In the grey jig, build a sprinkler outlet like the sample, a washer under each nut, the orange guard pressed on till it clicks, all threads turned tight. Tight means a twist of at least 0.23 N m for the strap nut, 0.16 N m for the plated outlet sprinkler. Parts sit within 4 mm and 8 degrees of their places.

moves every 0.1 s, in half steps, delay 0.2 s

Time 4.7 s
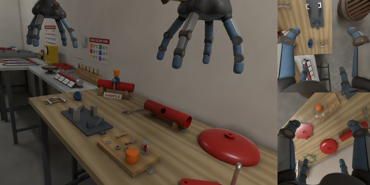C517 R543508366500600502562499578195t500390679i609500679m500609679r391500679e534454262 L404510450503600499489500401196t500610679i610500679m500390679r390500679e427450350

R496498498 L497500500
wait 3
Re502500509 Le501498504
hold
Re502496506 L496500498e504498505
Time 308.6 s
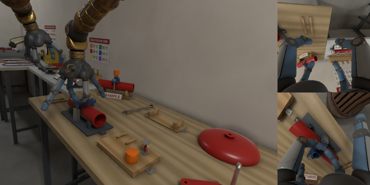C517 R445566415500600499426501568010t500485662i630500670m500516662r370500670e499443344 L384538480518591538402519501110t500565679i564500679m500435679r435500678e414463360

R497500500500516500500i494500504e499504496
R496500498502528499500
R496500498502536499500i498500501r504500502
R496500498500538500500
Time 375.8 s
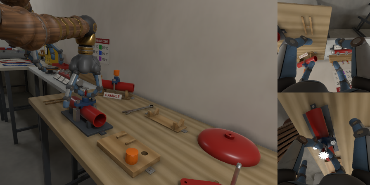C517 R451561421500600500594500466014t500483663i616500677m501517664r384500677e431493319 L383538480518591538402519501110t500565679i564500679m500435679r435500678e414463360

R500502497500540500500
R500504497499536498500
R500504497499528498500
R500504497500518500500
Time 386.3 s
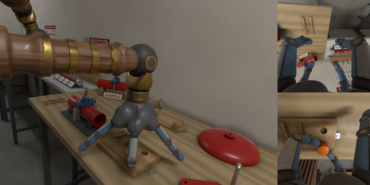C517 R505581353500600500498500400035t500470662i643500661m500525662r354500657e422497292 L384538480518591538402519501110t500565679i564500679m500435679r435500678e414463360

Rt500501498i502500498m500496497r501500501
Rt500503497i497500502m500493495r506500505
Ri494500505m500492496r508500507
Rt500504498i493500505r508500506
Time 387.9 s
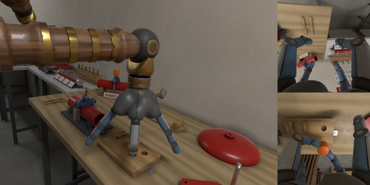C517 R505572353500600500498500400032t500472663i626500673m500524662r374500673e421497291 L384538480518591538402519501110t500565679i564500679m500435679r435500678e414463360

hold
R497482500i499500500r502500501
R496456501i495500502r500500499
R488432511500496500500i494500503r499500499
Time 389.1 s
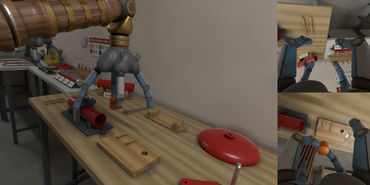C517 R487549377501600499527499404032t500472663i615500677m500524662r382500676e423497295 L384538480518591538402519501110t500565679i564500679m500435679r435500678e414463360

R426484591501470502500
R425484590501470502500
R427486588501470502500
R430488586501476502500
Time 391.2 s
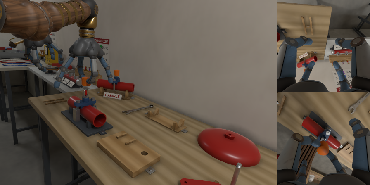C517 R452545421500600500562500422032t500472663i615500677m500524662r383500677e431493320 L383538480518591538402519501110t500565679i564500679m500435679r435500678e414463360

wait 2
R500500497
R499504496
R498506497
R498508497
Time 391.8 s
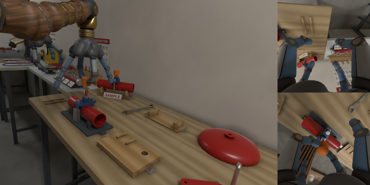C517 R452545421500600500562500422032t500472663i615500677m500524662r383500677e431493320 L383538480518591538402519501110t500565679i564500679m500435679r435500678e414463360

R499508496
R499508496
R499510498
R499510498
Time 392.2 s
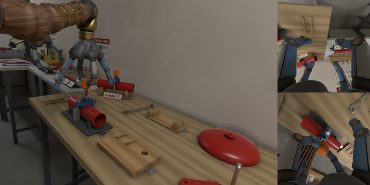C517 R452547421500600500562500422032t500472663i615500677m500524662r383500677e431493319 L383538480518591538402519501110t500565679i564500679m500435679r435500678e414463360

R499508498
R498510497
R498510497
R499510498
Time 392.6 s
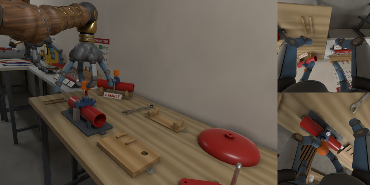C517 R452550421500600500562500422032t500472662i615500677m500524662r383500677e431493319 L383538480518591538402519501110t500565679i564500679m500435679r435500678e414463360

R500510497
R500508497
R499508498
R498510497
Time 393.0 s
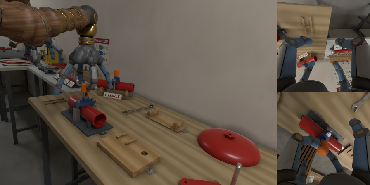C517 R452552421500600500562500422032t500472663i615500677m500524662r383500677e431493319 L383538480518591538402519501110t500565679i564500679m500435679r435500678e414463360

R498508497
R499508498
R500510497
hold
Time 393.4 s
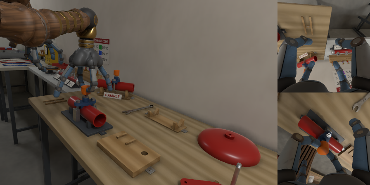C517 R452554420500600500562500422032t500472663i615500677m500524662r383500677e430493319 L383538480518591538402519501110t500565679i564500679m500435679r435500678e414463360

R499500496
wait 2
Rt500503498m500496498
R499498496499502498500t500501500m500499500
R498486497t500499500m500501500
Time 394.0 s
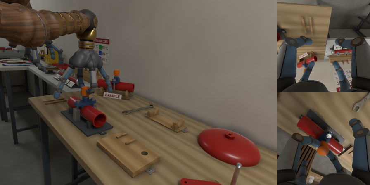C517 R452556421500600500562500422032t500472662i615500677m500524661r383500677e430493318 L383538480518591538402519501110t500565679i564500679m500435679r435500678e414463360

R499474498500498500500t500499500m500502500
R499470498t500498499m500502499
R497472500t500498499m500502499
R497478500t500497500m500503500
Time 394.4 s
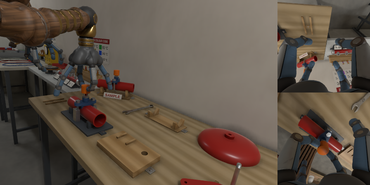C517 R452552420501600500563500422035t500470663i615500677m500525662r383500677e430493319 L383538480518591538402519501110t500565679i564500679m500435679r435500678e414463360

R498486501t500499501i513500494m500505501r488500493
Ri517500491r483500490
R499496498i517500490r483500490
Ri516500489r484500489
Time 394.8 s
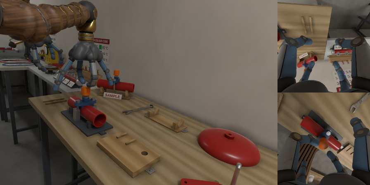C517 R452548421501600500563500422042t500468663i622500674m500529662r377500674e431493319 L383538480518591538402519501110t500565679i564500679m500435679r435500678e414463360

Ri514500490r487500490
Ri510500492
Ri505500495m500501501r495500496
Rt500504500i502500498m500498501
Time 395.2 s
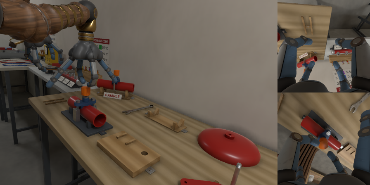C517 R452548421500600500563499422043t500468663i643500661m500531662r358500661e431493320 L383538480518591538402519501110t500565679i564500679m500435679r435500678e414463360

R499498498500502500500t500509499m500492500r499500499
Rt500513500m500488500
Rt500512500m500487500
Rt500501500m500498499
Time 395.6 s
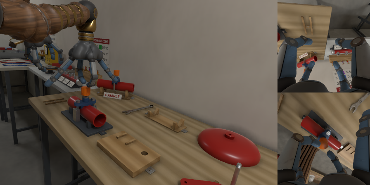C517 R452548421500600500562499422032t500475663i643500661m500527663r355500659e431493320 L383538480518591538402519501110t500565679i564500679m500435679r435500678e414463360

R499502498500498500500t500503498i501500499m500494497r500500499
R496504498t500503500i503500497m500496500r498500498
R496504498t500503499i502500498m500497499r498500498
R498504497t500503498i499500500m500495497r499500499
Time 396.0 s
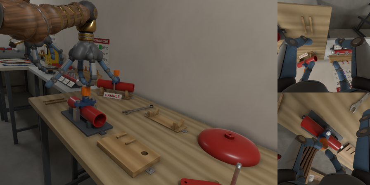C517 R452548421500600500563499422016t500482662i643500661m500518662r358500661e431493320 L383538480518591538402519501110t500565679i564500679m500435679r435500678e414463360

R498506497t500500501i504500497m499500500r496500496
R498508497t500502500i504500497m500498500r497500497
R499508498t500503499i501500499m500496498r499500499
R499506498t500501500i504500497m500501501r495500495
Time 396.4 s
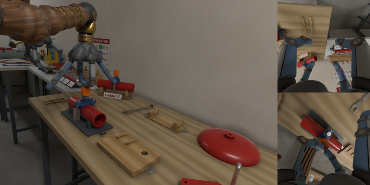C517 R451550421500600500563499422010t500485662i641500662m500514661r360500662e431493319 L383538480518591538402519501110t500565679i564500679m500435679r435500678e414463360

R499506498t500499501m500502502r494500494
R499508498
R500512497t500497503
R499514496m500502503
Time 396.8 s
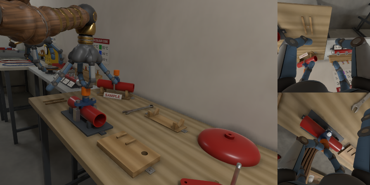C517 R451551421500600500563499422006t500487661i645500659m500513661r360500663e430493319 L383538480518591538402519501110t500565679i564500679m500435679r435500678e414463360

R499514496t500496504m500503504
Rt500498502m500501501r494500495
Rt500501500i498500501m500498499r497500497
Rt500503499i494500505m500495497r502500502
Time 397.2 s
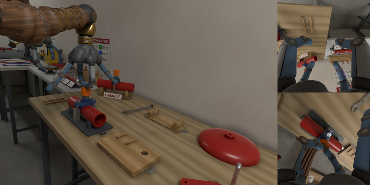C517 R451551421501600500563500422006t500487660i645500659m500513660r360500663e430493319 L383538480518591538402519501110t500565679i564500679m500435679r435500678e414463360

R499514496t500502500i491500507r508500506
R498514497i493500505m500499500r508500506
R496516495i495500503m500501502r508500506
R498518494t500497504i499500501r508500505
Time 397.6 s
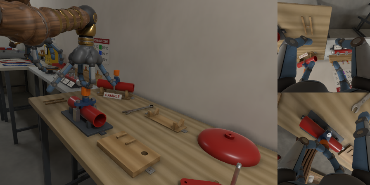C517 R452552421500600500563500422000t500492656i634500668m500508656r363500665e430493319 L383538480518591538402519501110t500565679i564500679m500435679r435500678e414463360

R498520494i501500499r508500505
Rt500498504m500500503r508500505
R498520494r508500505
Rr507500504
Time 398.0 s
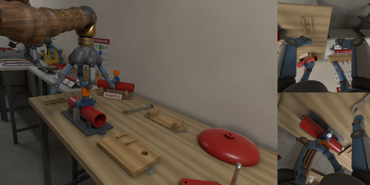C517 R451553421501600500563500422000t500492656i627500673m500508656r372500671e431493319 L383538480518591538402519501110t500565679i564500679m500435679r435500678e414463360

Rr504500502
R498516494m500501503
R498498494t500491510m500508509r494500496
R500474493500500500500t500476518i513500491m500524517r484500490
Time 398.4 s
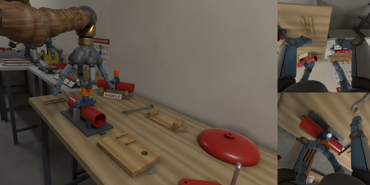C517 R452553421500600500563500422000t500492656i624500674m500508656r380500675e431493319 L383538480518591538402519501110t500565679i564500679m500435679r435500678e414463360

R502446489506500498500t500470519i521500484m500534519r479500486
R507430480511500494500t500471513m500529513r483500488
R521440459517500489500i513500490r489500491
R536462438523500487500t500493501
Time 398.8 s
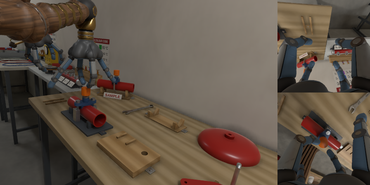C517 R452545420501600503563502422049t500466675i635500667m500534674r362500664e430494318 L384538481518591538402519501110t500565679i564500679m500435679r435500678e414463360

R544476429526500485500t500499499
R547484426526502485500i503500497
R547486426526502485500
R545488431525500486500
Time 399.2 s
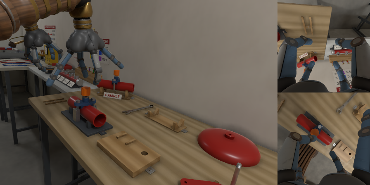C517 R461536407511597521563510423070t500455678i644500659m500545678r355500658e422497301 L383537480518591538402519501110t500565679i564500679m500435679r435500678e414463360

R534490446517500489500i501500499
R524492462510500493500
R515494476505500496500
R508498487
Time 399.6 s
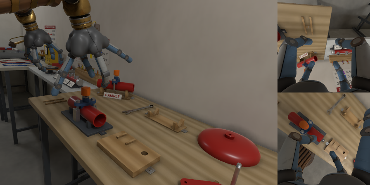C517 R470534395519591536564517425070t500455677i646500658m500545678r354500658e411496281 L383537480518591538402519501110t500565679i564500679m500435679r435500678e414463360

R504498495
R500498497
hold
R498498497
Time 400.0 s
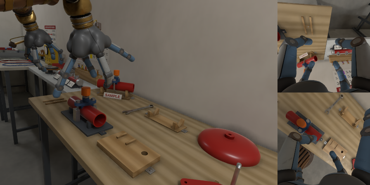C517 R472533392519591537564517425070t500455677i646500658m500545678r354500658e409496278 L384538480518591538402519501110t500565679i564500679m500435679r435500678e414463360

hold
hold
R499500498
hold
hold
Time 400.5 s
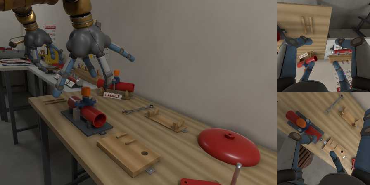C517 R472533392519591537564517425070t500455677i646500658m500545678r354500658e409496278 L383538480518591538402519501110t500565679i564500679m500435679r435500678e414463360

hold
hold
hold
hold
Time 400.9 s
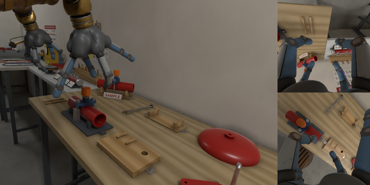C517 R472533392519591537564517425070t500455677i646500658m500545678r354500658e409496278 L384538480518591538402519501110t500565679i564500679m500435679r435500678e414463360

hold
hold
hold
hold
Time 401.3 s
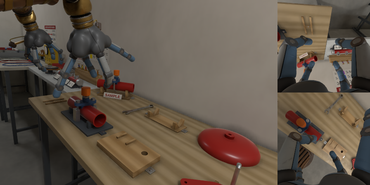C517 R472533392519591537564517425070t500455677i646500658m500545678r354500658e409496278 L384538480518591538402519501110t500565679i564500679m500435679r435500678e414463360

done
